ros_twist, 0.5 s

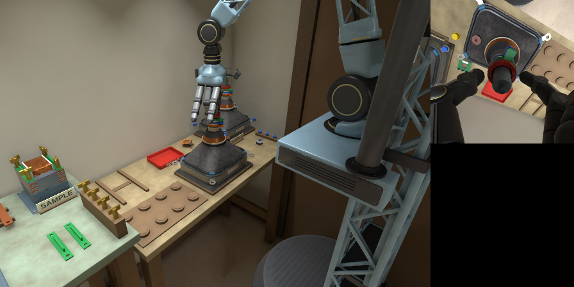R 502 180 266, -1 0 -100, -48 88 0, 58, tips 0 -42 175, 30 125 157, 0 40 178, -30 122 159. Camera -208 834 646, 64 -60 -48, -69 -73 -1

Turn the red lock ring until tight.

twist: {linear: {x: 0.000, y: 0.000, z: 0.000}, angular: {x: 0.00, y: 0.00, z: 0.00}}
gripper: {position: 0.039}
thumb: {thumb_x: 0.000, thumb_y: 0.022, thumb_z: 0.002}
index: {index_x: 0.000, index_y: 0.000, index_z: 0.000}
middle: {middle_x: 0.000, middle_y: -0.026, middle_z: 0.000}
ring: {ring_x: 0.000, ring_y: -0.003, ring_z: 0.003}
